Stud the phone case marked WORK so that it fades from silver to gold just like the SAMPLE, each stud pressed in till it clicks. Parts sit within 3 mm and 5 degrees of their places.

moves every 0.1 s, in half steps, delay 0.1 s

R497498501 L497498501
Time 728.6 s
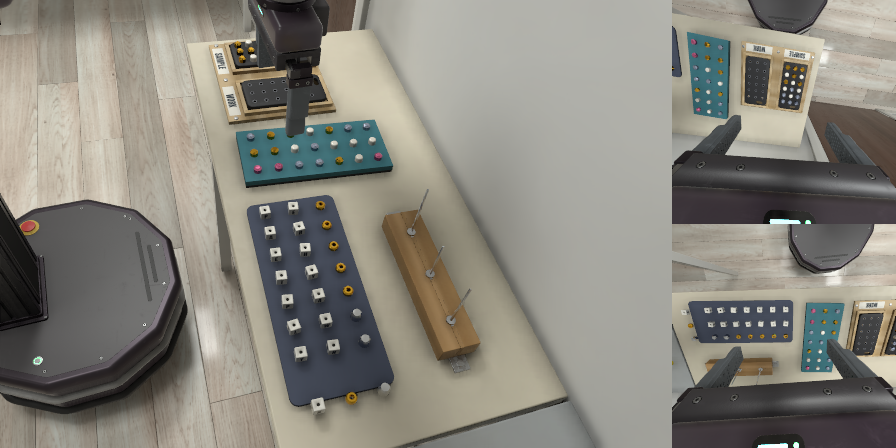C553 R497613378500600500466500594110e448525324 L492608469500600500466500594110e429527508

B501497495
B502490484
B504480468
B505470454
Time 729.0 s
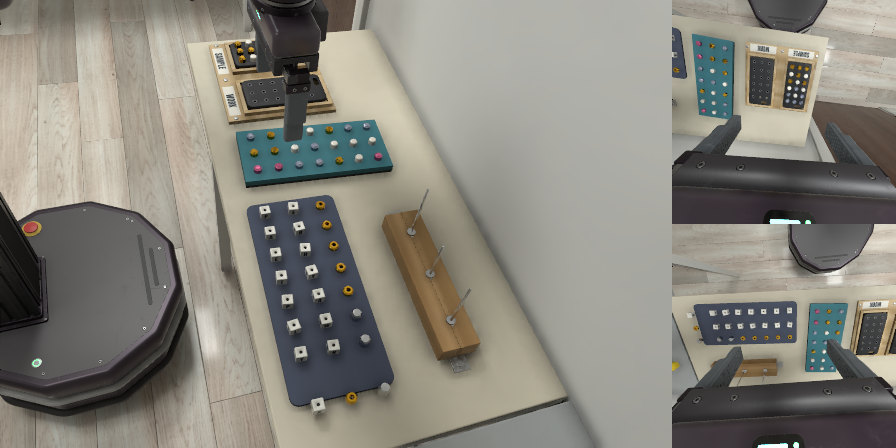C553 R496612375500600500468500595110e447525321 L494607466500600500468500595110e431527505

B506463442
B507458435
B507456432
L494498504 B506457433
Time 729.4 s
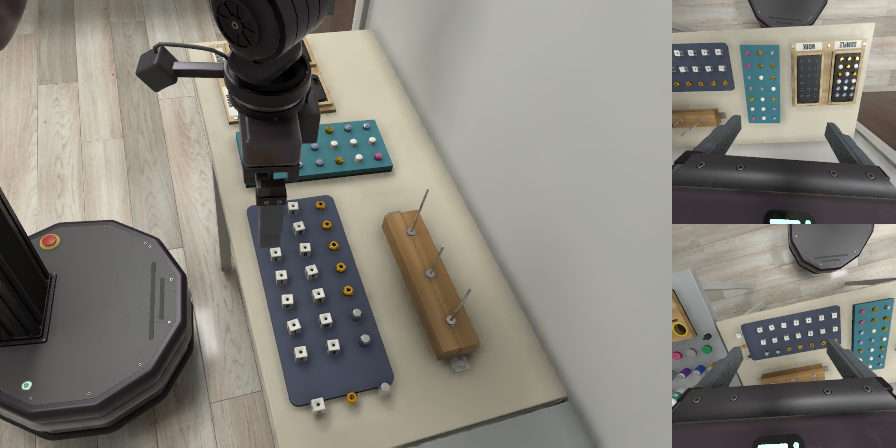C553 R495613341500600500484500599110e436525296 L507608431500600500484500599110e452527480

B506460437
B505466445
B504473456
B503482471
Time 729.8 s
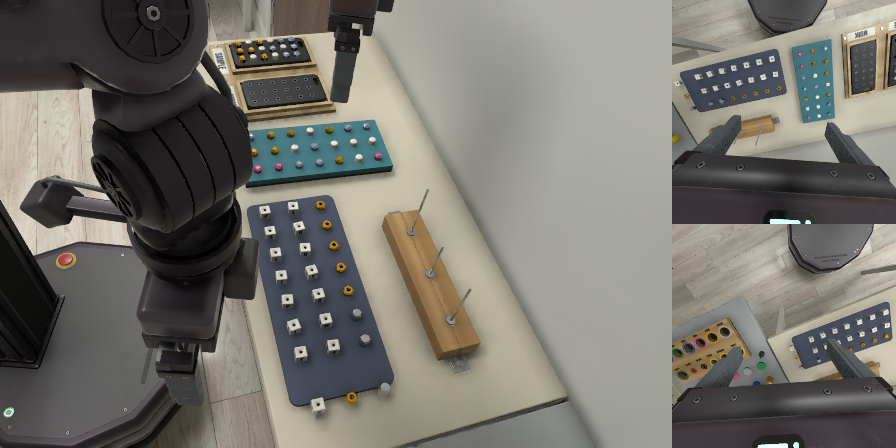C553 R485613302500600501504499600110e419525271 L514607388500600501504499600110e470527449

B502492487
hold
hold
hold
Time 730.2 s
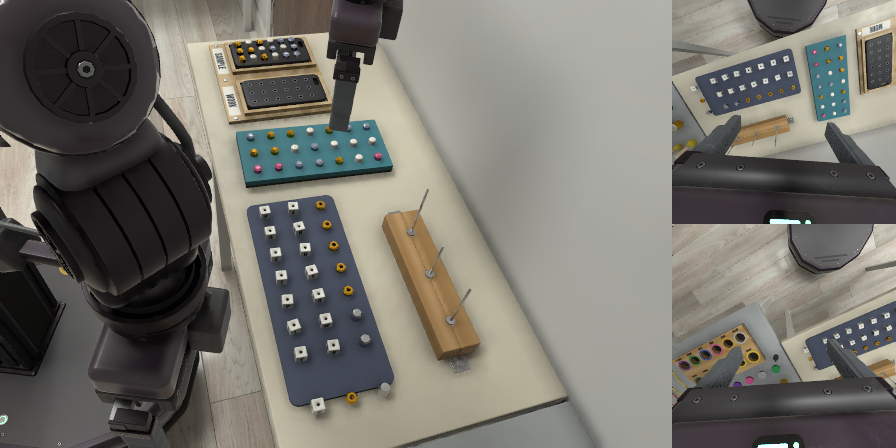C553 R481613293500600500509500600110e414525264 L515608377500600501509500600110e474527440

hold
hold
hold
hold
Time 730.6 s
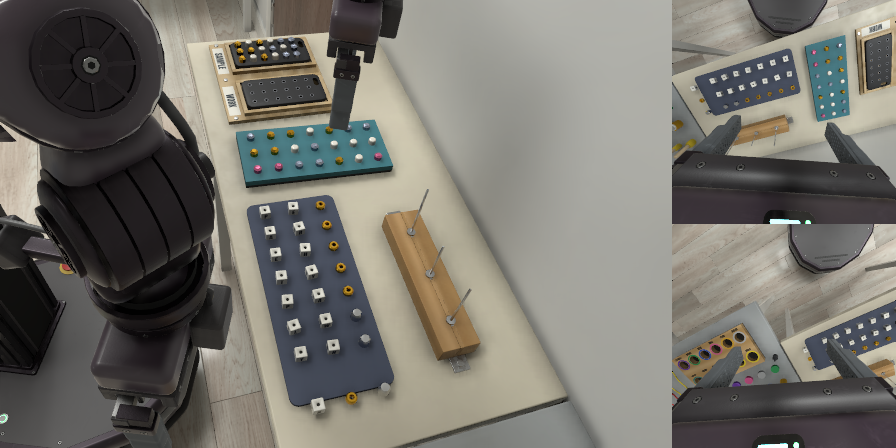C553 R481613293500600500509500600110e414525264 L515608377500600500509500600110e474527439

hold
hold
L496512537500506500460e493490523
L494524571500512500460e489490556
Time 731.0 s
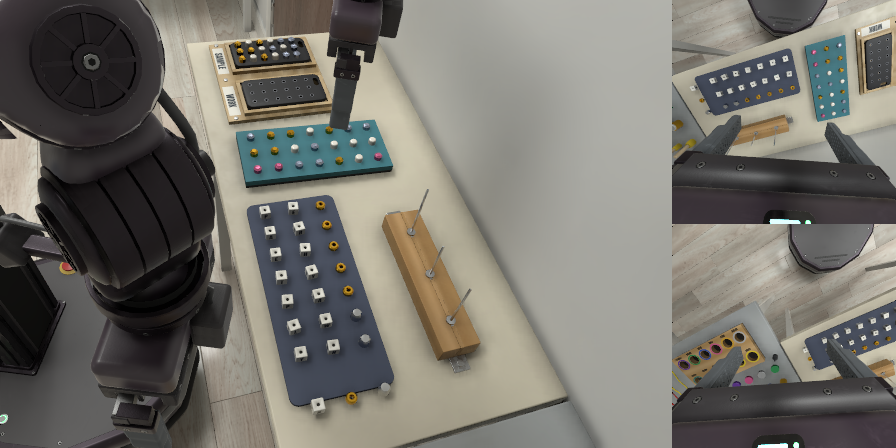C553 R481613293500600500509500600110e414525264 L515608378500600500510500600110e474527439

L492530593500512500460e490502575
L492534602500512500500e490510580
L494536603500514500460e487514578
L492536602500514500460e482514574
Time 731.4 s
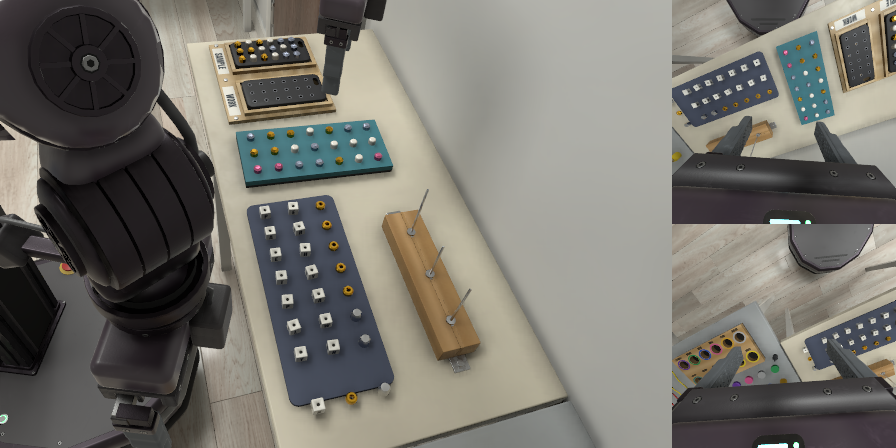C553 R481613293500600500509500600110e414525264 L514615399500600500519500598074e471527455

L491536600500514500460
L491534600500514500468
L493536600500512500500
L493536600500512500500
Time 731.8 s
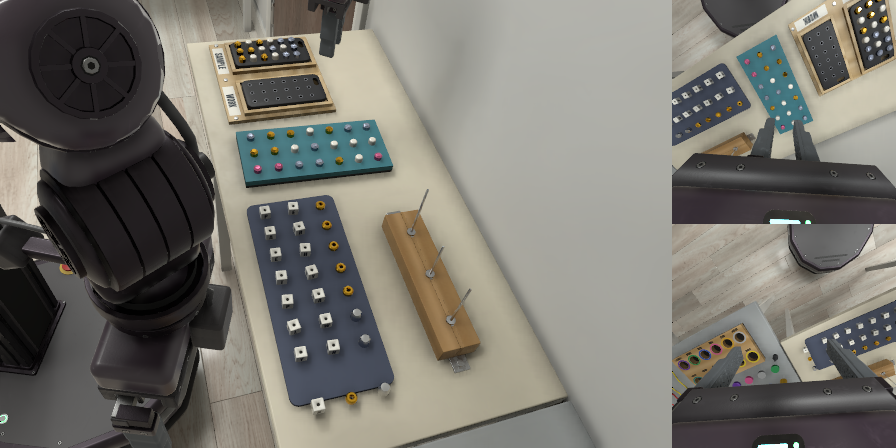C553 R481613293500600500509500600110e414525264 L513623420500600500530500596020e466531472

L493536600500514500500
L493534600500514500500
L493534600501512498500
L493534596501512498500e468540550
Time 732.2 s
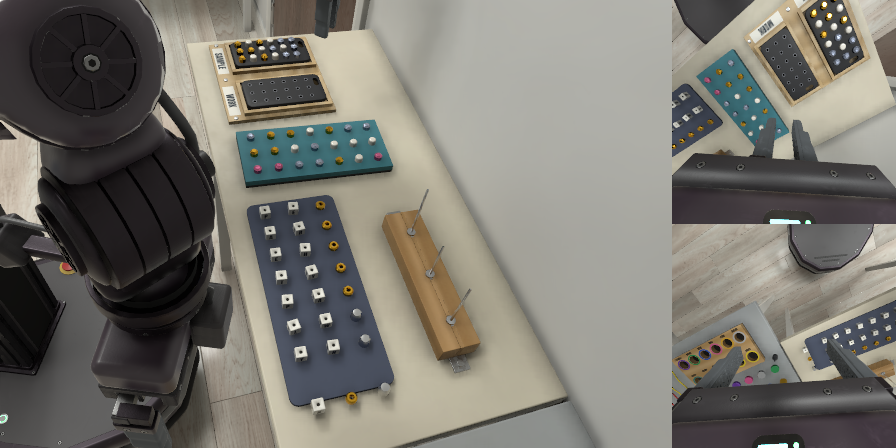C553 R481613293500600500509500600110e414525264 L511632442500600499539501592020e458537487

L493528583502514501500e473542541
L494522566502512501500
L497512535
L498502510501502498500
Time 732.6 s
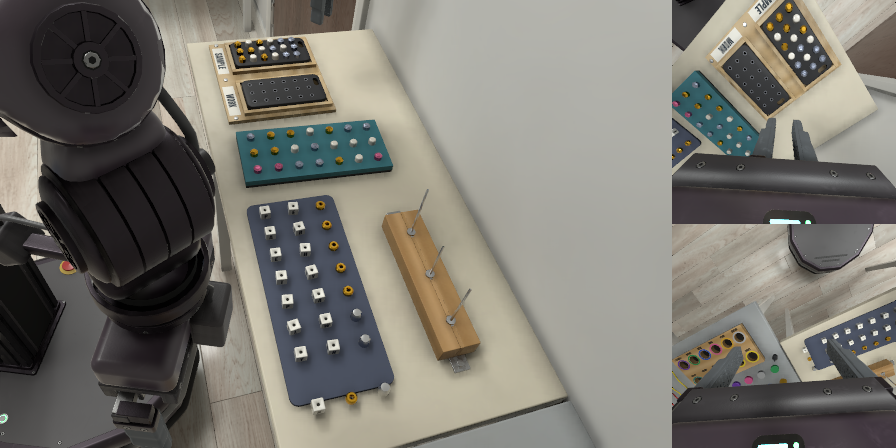C553 R481613294500600500509500600110e414525264 L510638459500600499547501588020e451545496

hold
hold
hold
hold
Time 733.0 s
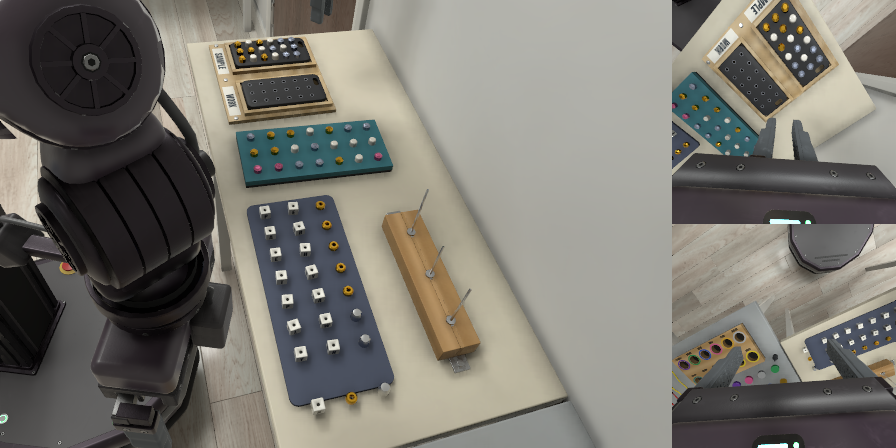C553 R481613293500600500509500600110e414525264 L511638459500600500548500588020e450545497

hold
L496496499
hold
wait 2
L514518480500502500500
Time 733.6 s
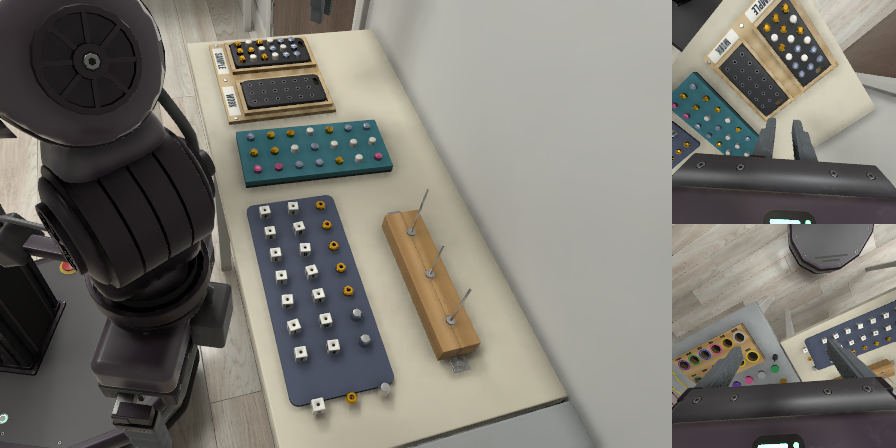C553 R481613293500600500509500600110e414525264 L510637459500600500548500588020e450545497

L531540458e555516463
L541550443500502500500e566524453
L543554439500502500500e566530446
L544554438500504500500e563536443
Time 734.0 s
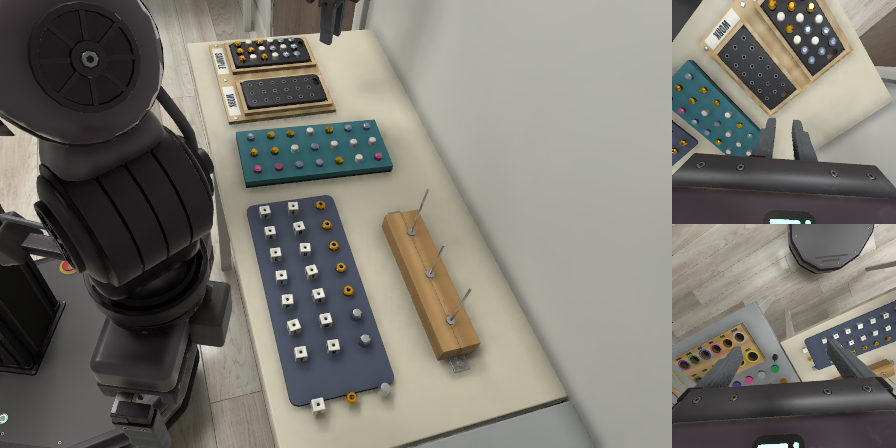C553 R481613293500600500509500600110e414525264 L515643453500600500548500588020e459548491

L541552439
L543552439
L542552441499502497500
L535544449
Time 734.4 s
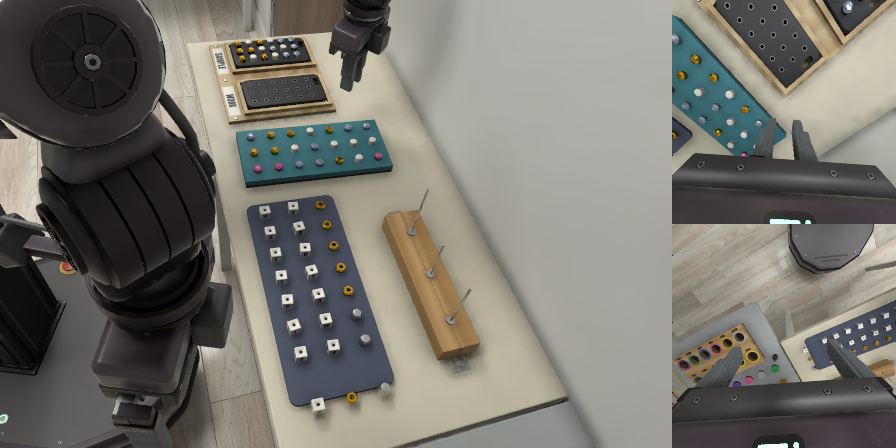C553 R481613293500600500509500600110e414525264 L526657438499600500550500587020e472555477

L527534463500502500500
L514518480500502500500
hold
hold
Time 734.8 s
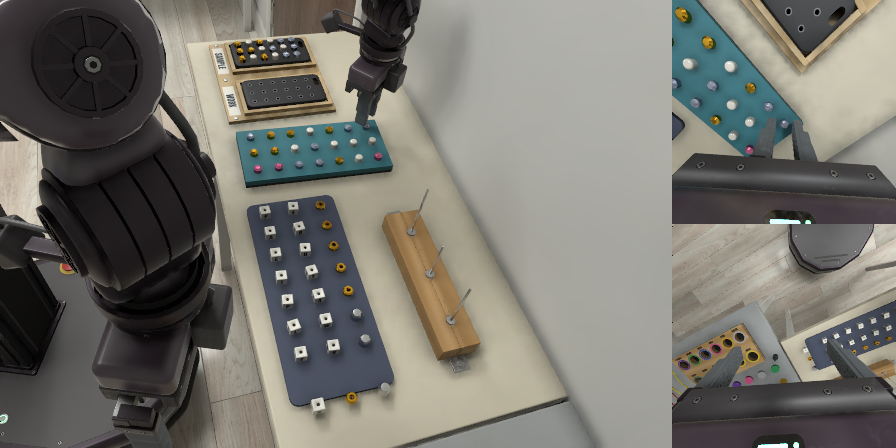C553 R481613293500600500509500600110e414525264 L533665429499600500551500586020e478560467

hold
hold
hold
hold
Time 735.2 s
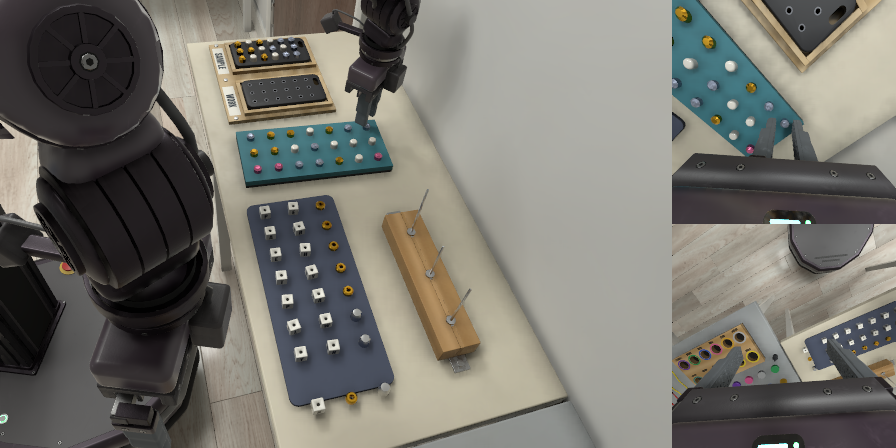C553 R481613293500600500509500600110e414525264 L533665429500600500552500586020e478560467

L499498504
hold
hold
L497500501
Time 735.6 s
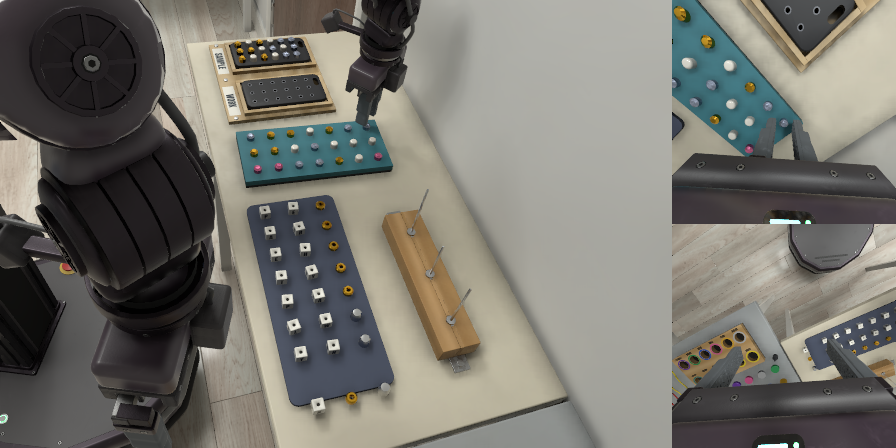C553 R481613293500600500509500600110e414525264 L533665429500600500552500586020e478560467

hold
L497508501
L497524501
L497530501
L497520501
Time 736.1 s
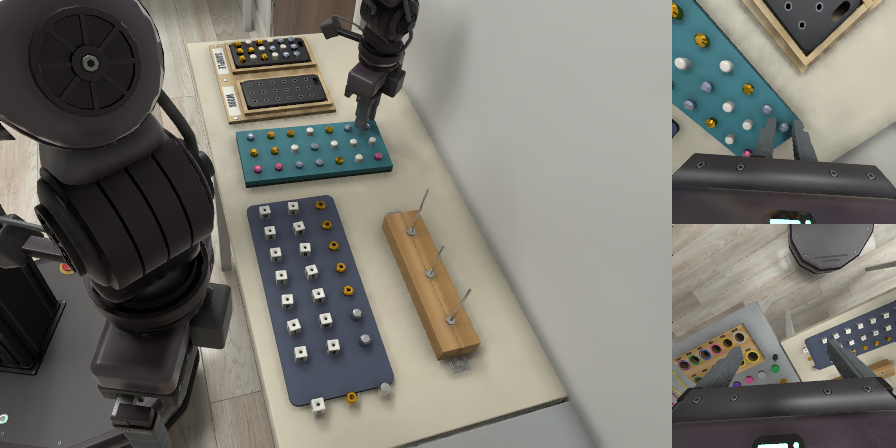C553 R481613293500600500509500600110e414525264 L533667429500600500552500586020e479562467

L497508501
L497502501
hold
hold
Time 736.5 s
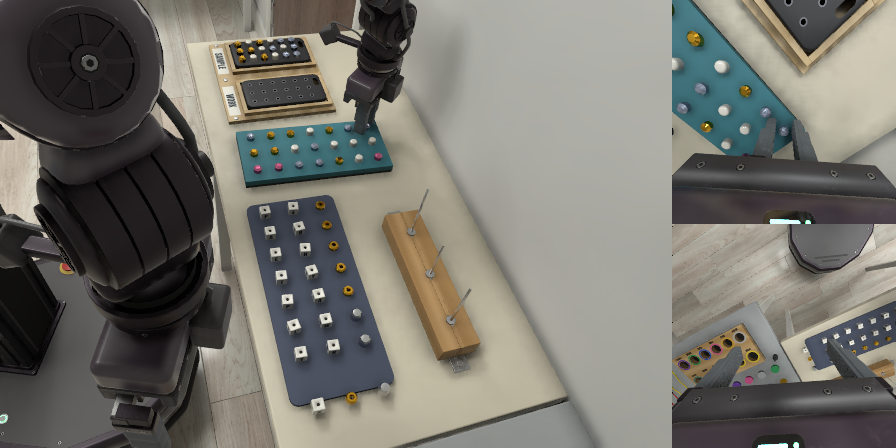C553 R481613293500600500509500600110e414525264 L533670430500600500552500586020e479563466

L497502501500500500479
hold
hold
hold
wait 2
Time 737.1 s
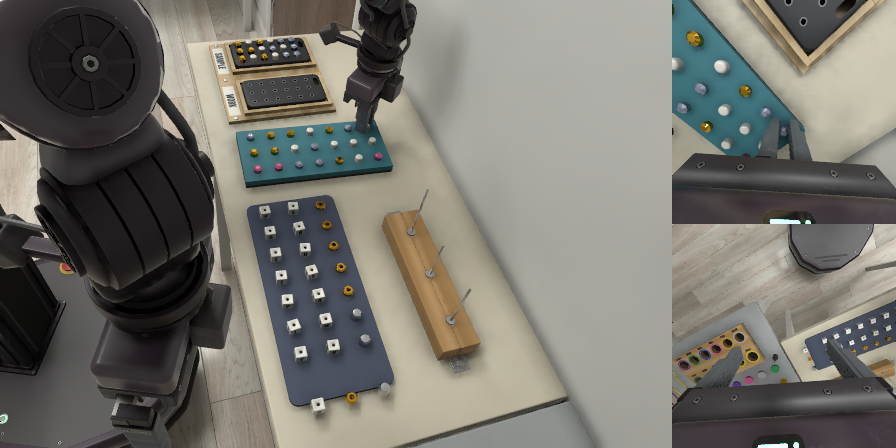C553 R481613293500600500509500600110e414525264 L533670429500600500552500586011e479564466

L497492501
L497474501
L486460508e492474514
L463460524500498500500e478468539
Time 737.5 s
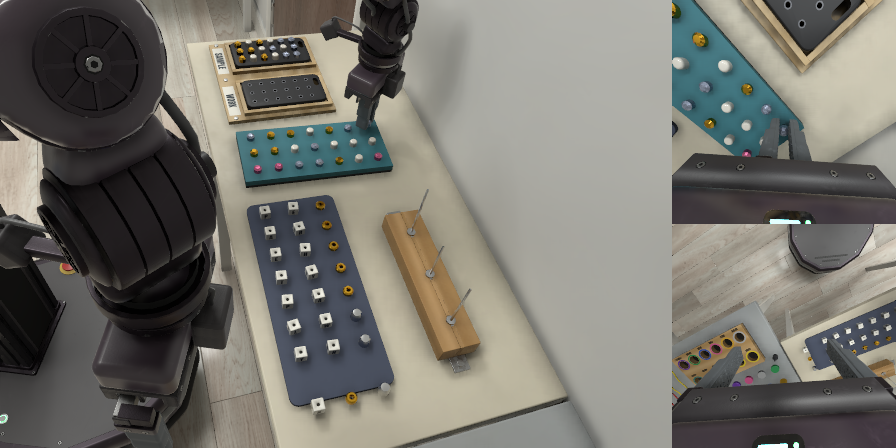C553 R481613293500600500509500600110e414525264 L533667430500600500552500586011e479562467

L446470539
L435484546500498500500
L435494546500496500500
L435502546499496502500
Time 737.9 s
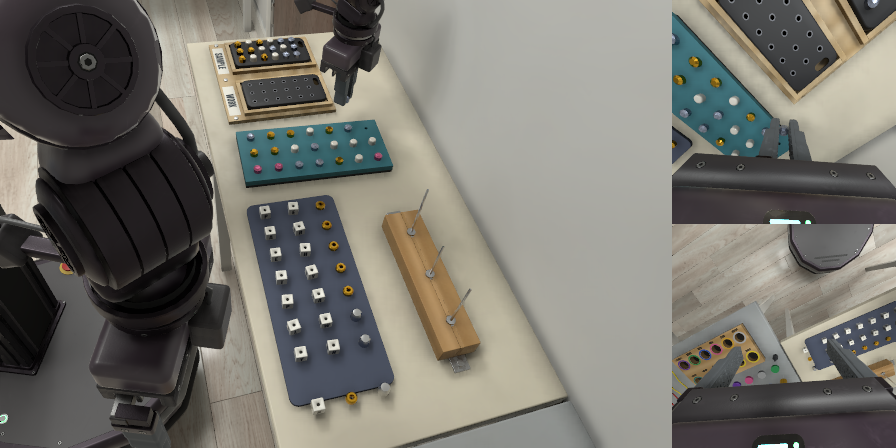C553 R481613293500600500509500600110e413526264 L521662438501600500550500587011e472557479

L441504541
L450504534500498500500
L465502523e476514527
L483500511500498500500e491514512
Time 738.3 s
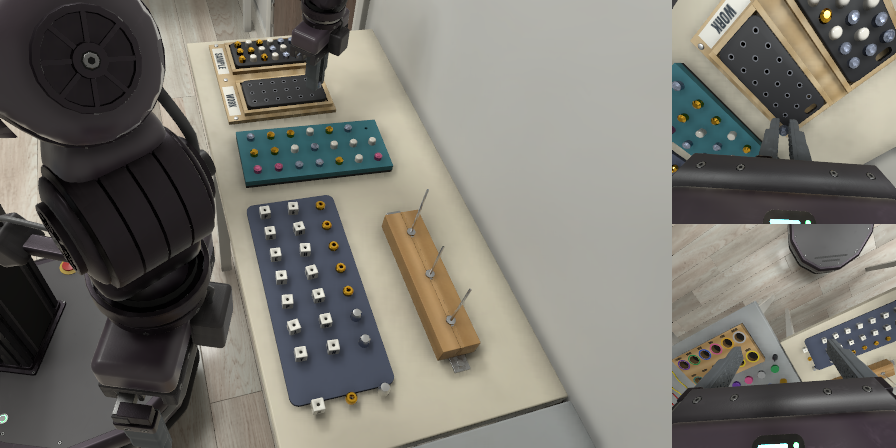C553 R481613293500600500509500600110e414526265 L509662446500600500548500588011e462558490

hold
hold
hold
hold
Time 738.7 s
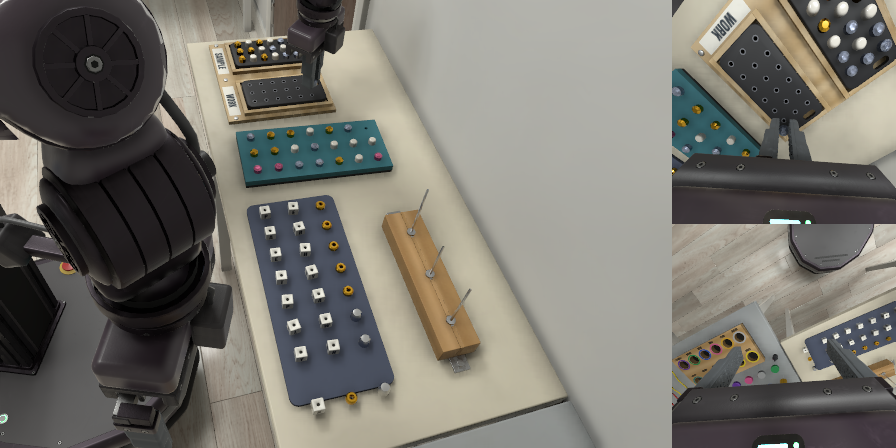C553 R481613293500600500509500600110e414525264 L508663446500600500548500588011e461559492

hold
hold
hold
L497516501
L495532502
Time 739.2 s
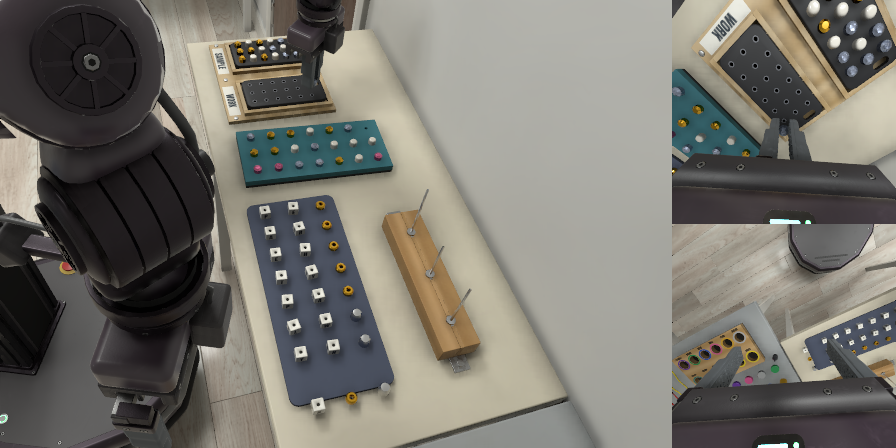C553 R481613293500600500509500600110e414525264 L508663447500600500548500588011e461559492

L497528503
L500514500
L498506499
L498506499
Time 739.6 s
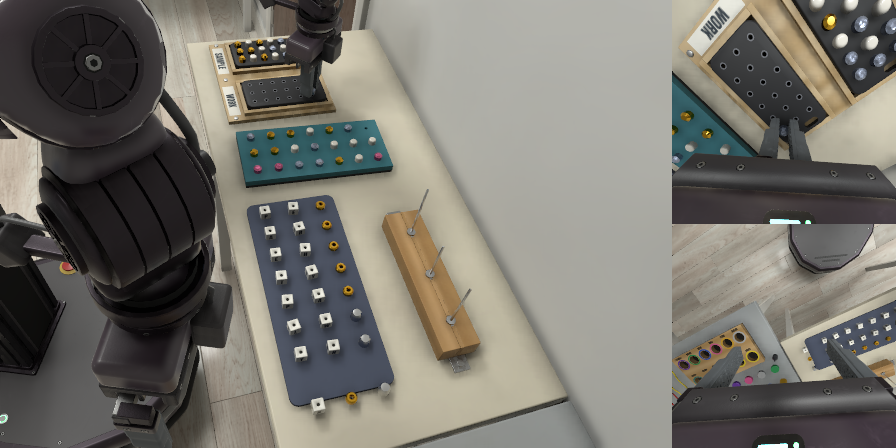C553 R481613293500600500509500600110e414525264 L508668447500600500548500588011e461562492

L498508499
hold
hold
L498502499
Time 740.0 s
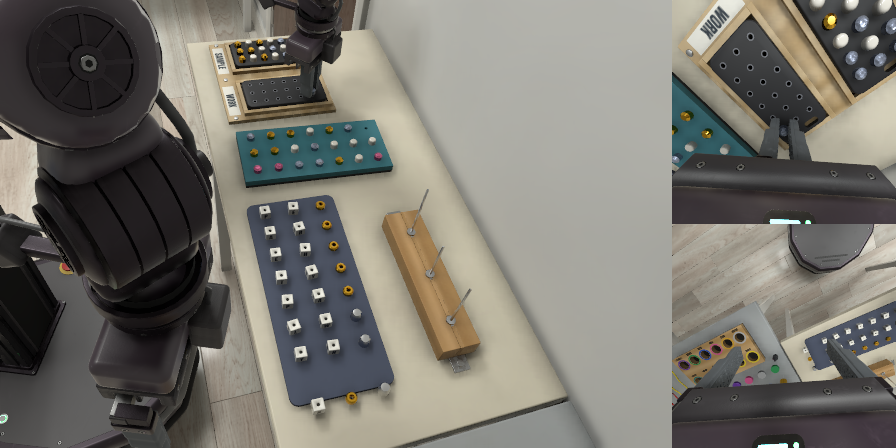C553 R481613293500600500509500600110e414525264 L508668447500600500548500588011e462562492

L498496499
L498494499
hold
L496498500
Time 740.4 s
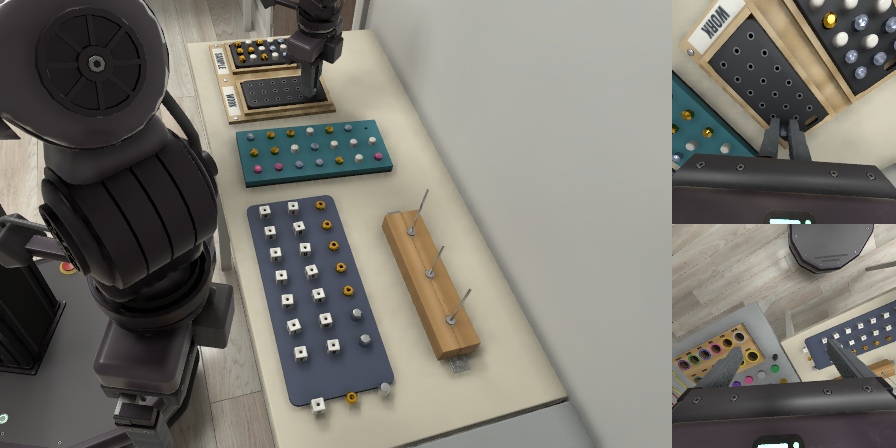C553 R481613293500600500509500600110e414525264 L508668447500600500548500588011e461562492

L497504501
L497508501
L498506499
L498504499
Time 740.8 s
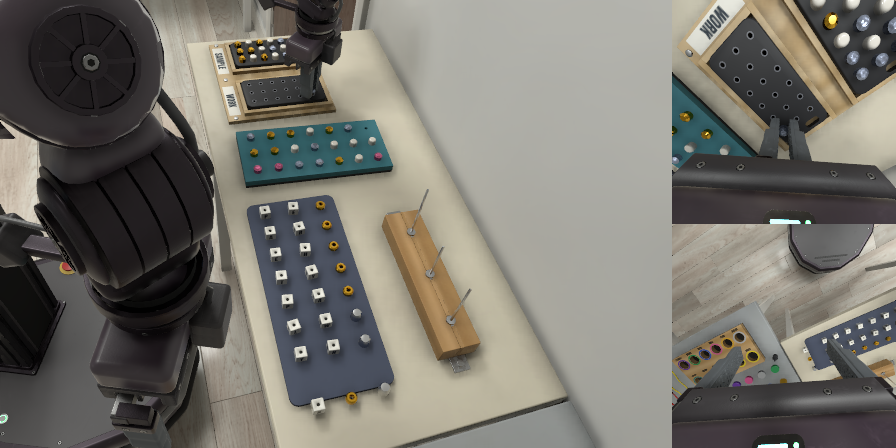C553 R481613293500600500509500600110e414525264 L508669447500600500548500588011e462562492

hold
hold
L497502501500500500510
hold
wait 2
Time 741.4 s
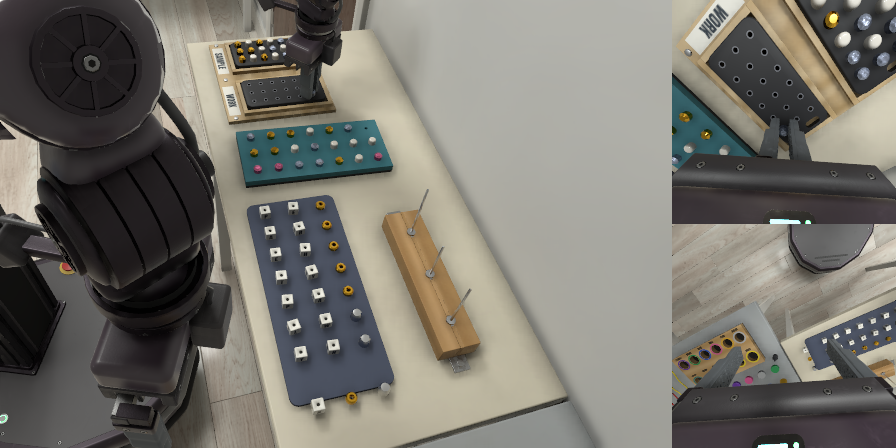C553 R481613293500600500509500600110e414525264 L508669447500600500548500588012e462562492

L498500499
hold
L498490499
L498474499
L501470481
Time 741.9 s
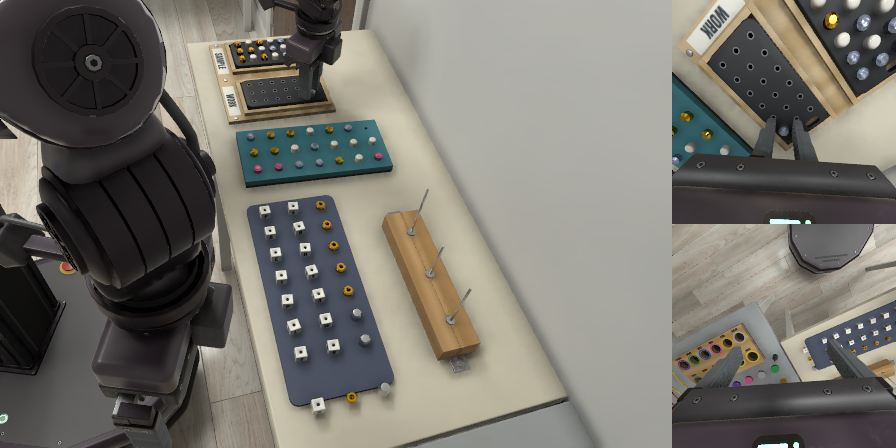C553 R481613293500600500509500600110e414525264 L508668447500600500548500588021e462562492

L504482446500502500500e533490464
L508492413500504500500e549494446
L509494399e554498433
L507496393500502500500
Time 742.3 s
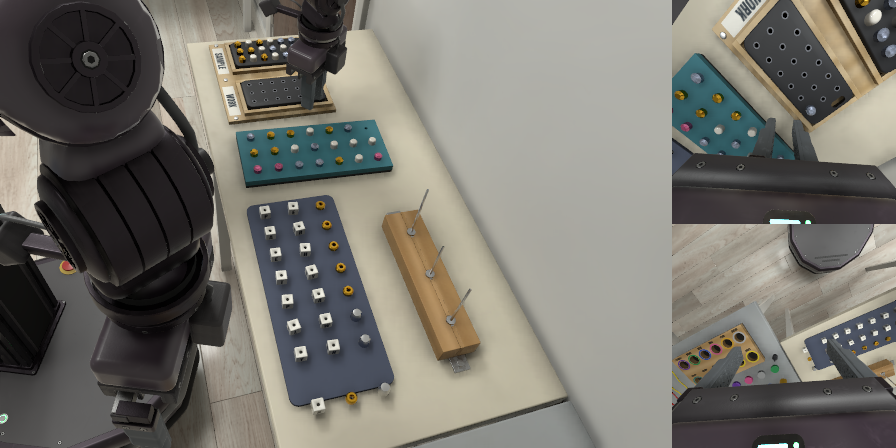C553 R481613294500600500509500600110e414525264 L509664436500600500549500587021e467560486

L508500391500504500500
L506504402
L505504420500502500500
L503502448
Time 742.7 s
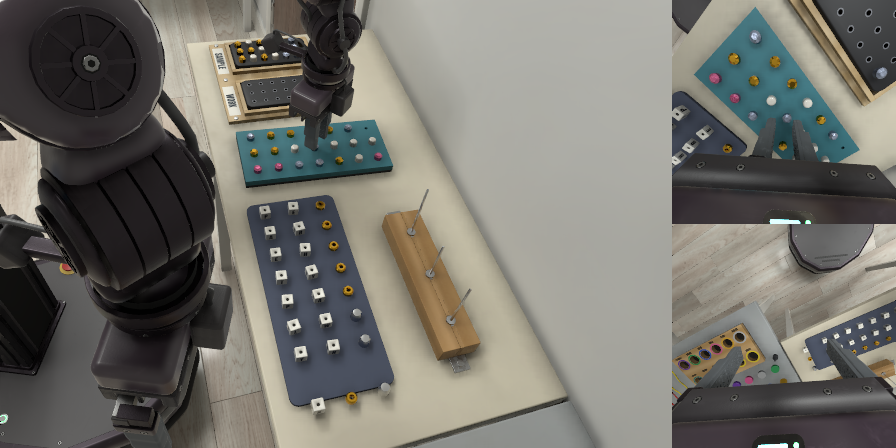C553 R481613293500600500509500600110e414525264 L512665410500600500551500586021e477562470

L500500478498502499500
hold
hold
hold
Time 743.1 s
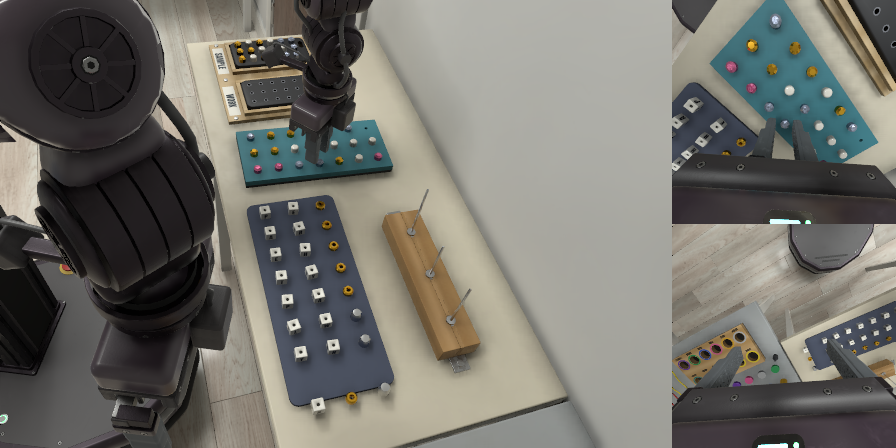C553 R481613293500600500509500600110e414525264 L512665405500600500552500586021e480563464

hold
L501500503
hold
hold
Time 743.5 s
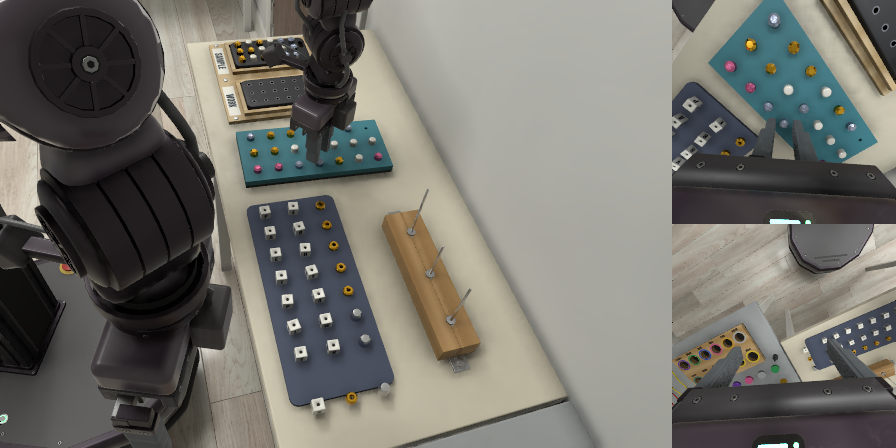C553 R481613293500600500509500600110e414525264 L512665406500600500552500586021e480563464

hold
L497514501e504506491
L497530501e505512487
L497528501
L499516502
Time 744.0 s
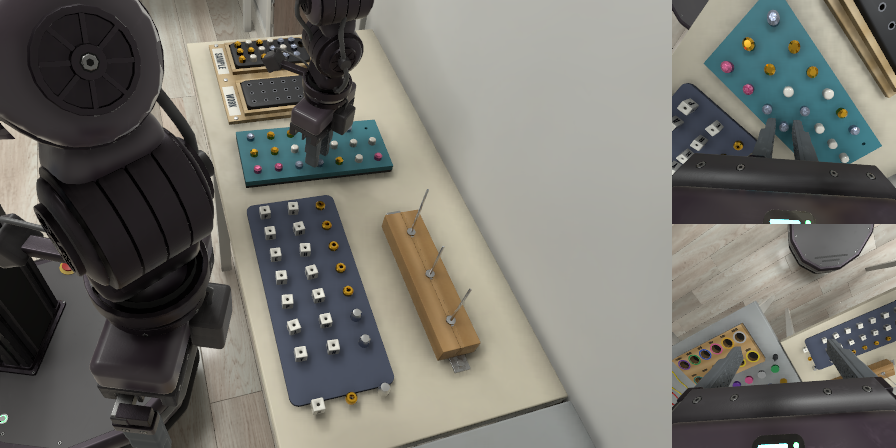C553 R481613293500600500509500600110e414525264 L512668406500600500552500586021e480564463

hold
L499502502500500500479
hold
hold
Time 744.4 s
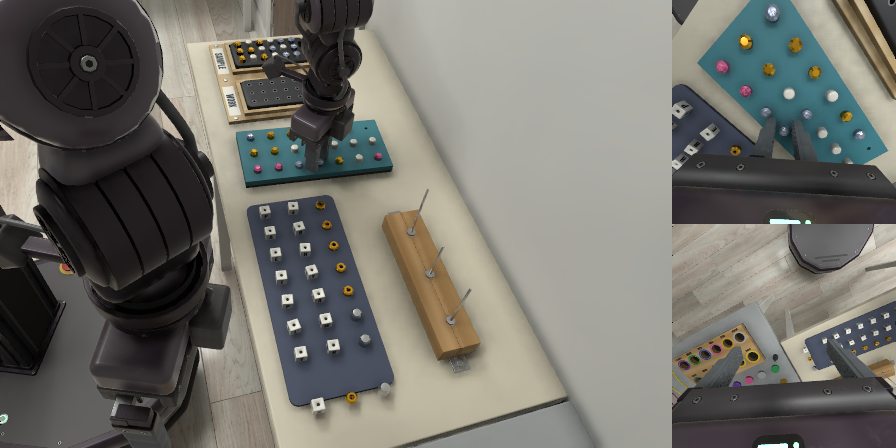C553 R481613293500600500509500600110e414525264 L512670406500600500552500586021e480565463

hold
hold
hold
L497498501
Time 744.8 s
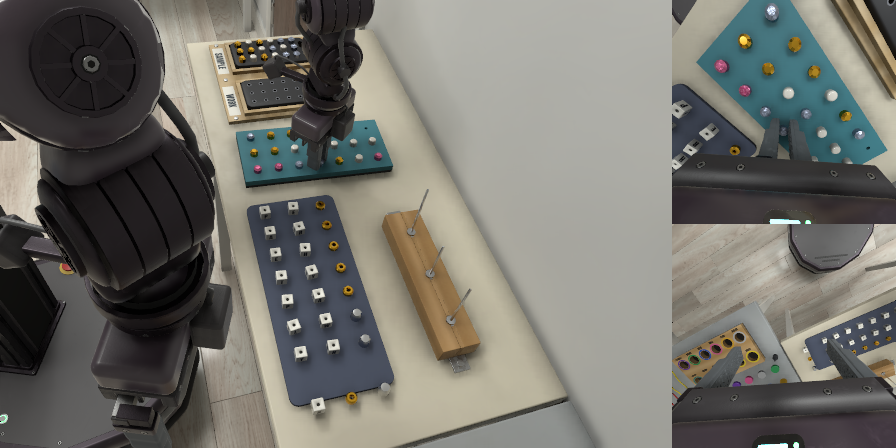C553 R481613293500600500509500600110e414525264 L513670406500600500552500586011e480565462

L497482501
L497466507
L493460534
L490466565500498500500
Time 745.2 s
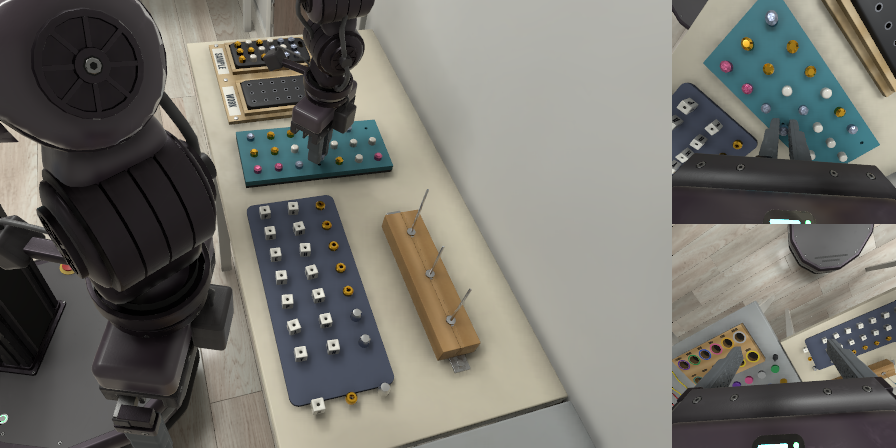C553 R481613293500600500509500600110e414525264 L512666407500600500552500586011e480563464

L488478586e468484565
L486490596500496500500e462484565
L488496596
L486500596500498500500
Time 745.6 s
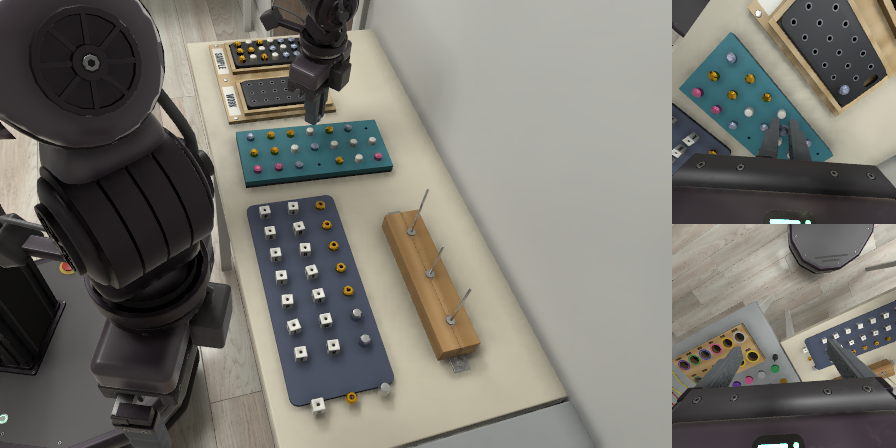C553 R481613293500600500509500600110e414525264 L510662426500600500550500587011e473559478

L486500596500498500500
L485504593
L488504579500498500500
L491502561e474498522
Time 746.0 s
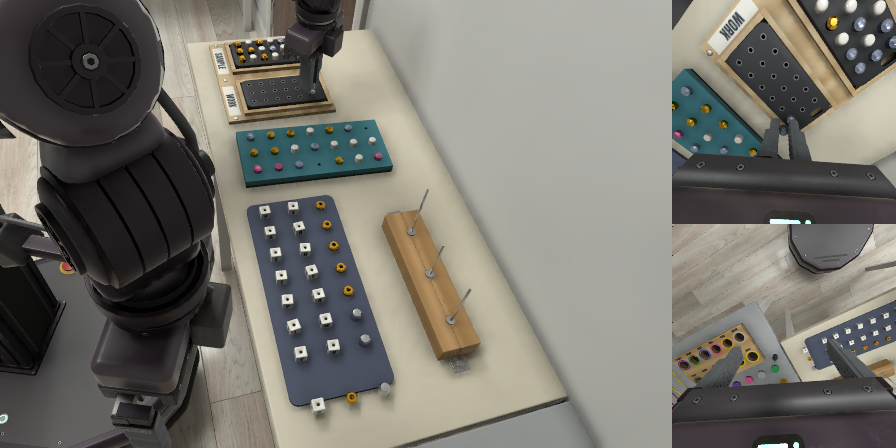C553 R481613293500600500509500600110e414525264 L508662444500600499549501587011e461560492

L496500533502498501500
hold
hold
hold
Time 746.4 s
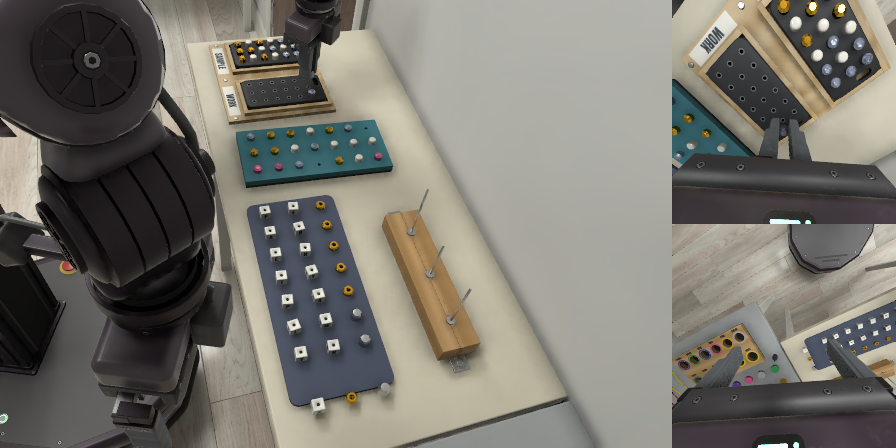C553 R481613293500600500509500600110e414525264 L507663452499600500548501588011e457559495

hold
hold
hold
L496500499
hold
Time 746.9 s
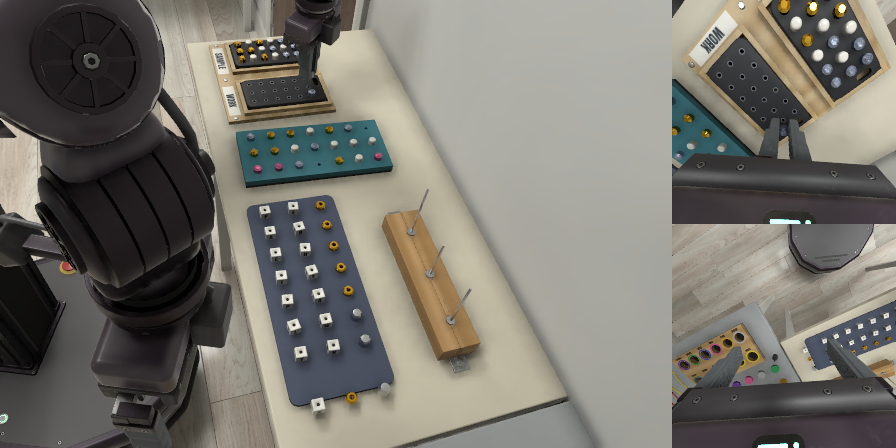C553 R481613293500600500509500600110e414525264 L507663452499600500548500588011e457559495

hold
hold
L497514501
L497530501
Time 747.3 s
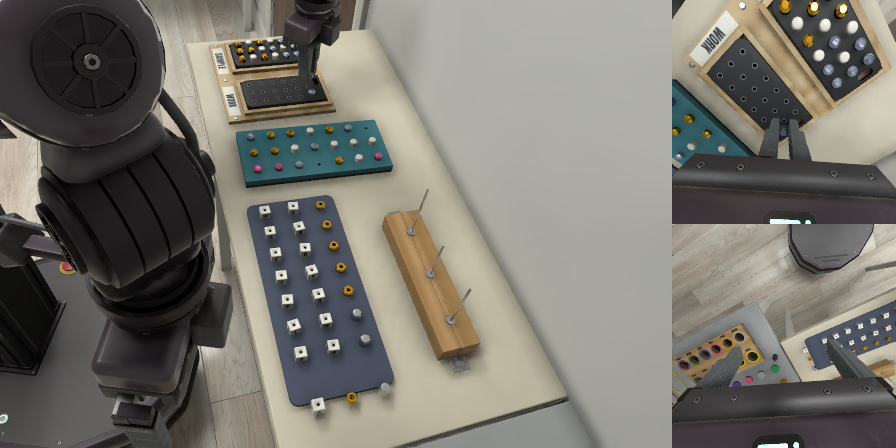C553 R481613293500600500509500600110e414525264 L507663452500600500548500588011e457559495

L497526501
L498514499
L498508499
L498506499
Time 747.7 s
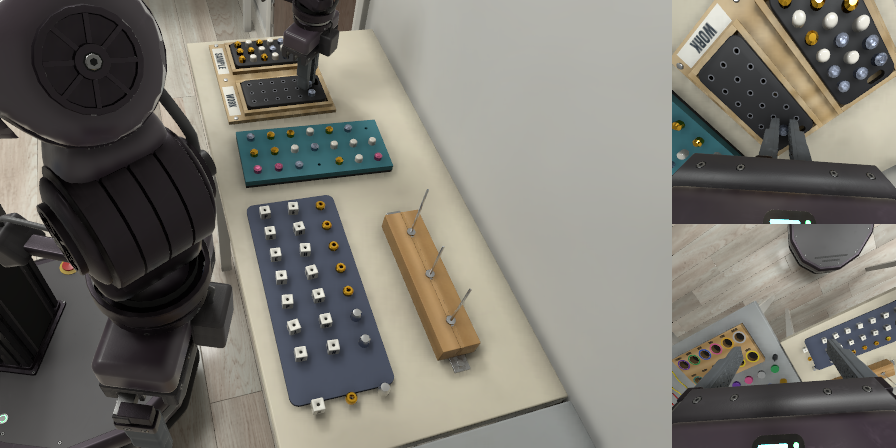C553 R481613293500600500509500600110e414525264 L507668452499600500548500588011e458562495

hold
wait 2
L497502501500500500510
hold
hold
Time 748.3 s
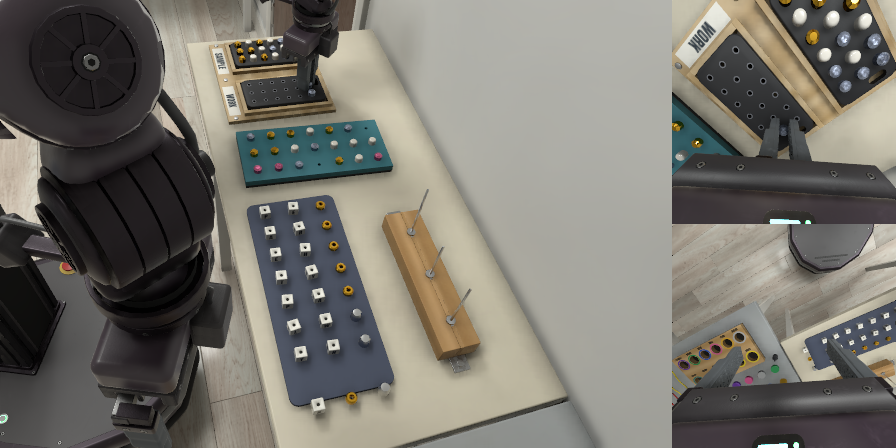C553 R481613293500600500509500600110e414525264 L507669452500600500548500588011e459562494

hold
hold
hold
L498490499
L498474499
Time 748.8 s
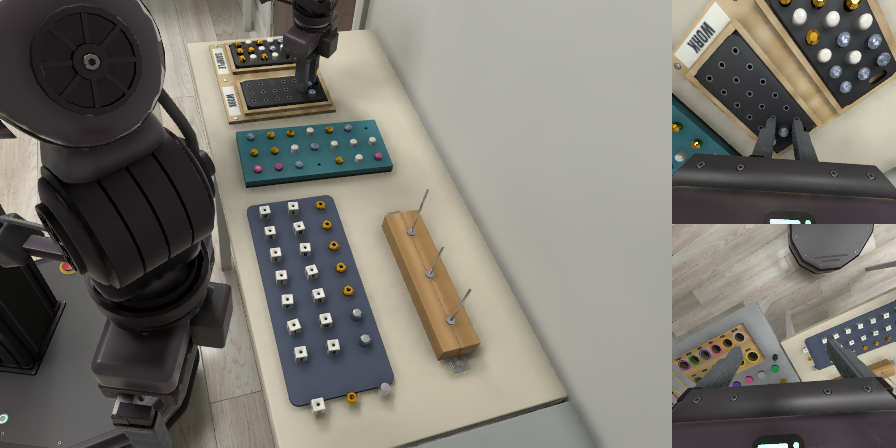C553 R481613293500600500509500600110e414525264 L506669452500600500548500588021e459562494

L507470488
L522482466500502500500
L536492447
L544496438500502500500
